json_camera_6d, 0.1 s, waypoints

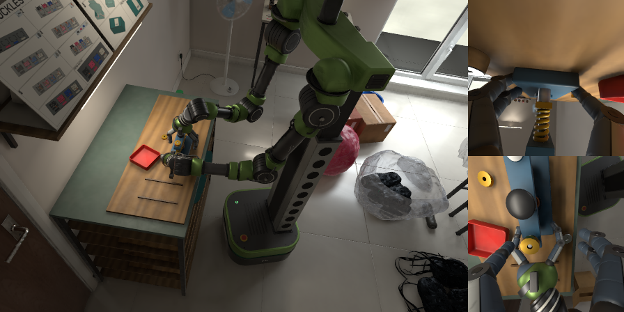R -239 -61 1409, -11 63 77, 99 17 0, 101, tips 0 -60 145, 12 59 147, -12 59 147. L -277 7 1480, 2 -10 99, -99 -16 1, 80, tips 0 49 145, 12 -51 146, -12 -45 145. Base. Camera 2082, 11 -64 -76
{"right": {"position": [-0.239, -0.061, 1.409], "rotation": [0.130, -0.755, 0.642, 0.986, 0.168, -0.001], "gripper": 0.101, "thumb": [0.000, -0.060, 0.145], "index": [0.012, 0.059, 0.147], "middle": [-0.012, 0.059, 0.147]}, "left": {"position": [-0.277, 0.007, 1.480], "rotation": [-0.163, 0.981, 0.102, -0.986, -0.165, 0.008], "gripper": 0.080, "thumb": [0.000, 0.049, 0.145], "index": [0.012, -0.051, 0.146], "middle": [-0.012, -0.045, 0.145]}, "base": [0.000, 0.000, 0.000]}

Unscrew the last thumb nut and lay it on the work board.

{"right": {"position": [-0.254, -0.064, 1.409], "rotation": [0.130, -0.755, 0.643, 0.986, 0.168, -0.002], "gripper": 0.086, "thumb": [0.000, -0.051, 0.145], "index": [0.012, 0.052, 0.146], "middle": [-0.012, 0.052, 0.147]}, "left": {"position": [-0.277, 0.010, 1.483], "rotation": [-0.170, 0.980, 0.101, -0.985, -0.171, 0.003], "gripper": 0.065, "thumb": [0.000, 0.007, 0.135], "index": [0.012, -0.013, 0.139], "middle": [-0.012, -0.013, 0.138]}, "base": [0.000, 0.001, 0.000]}
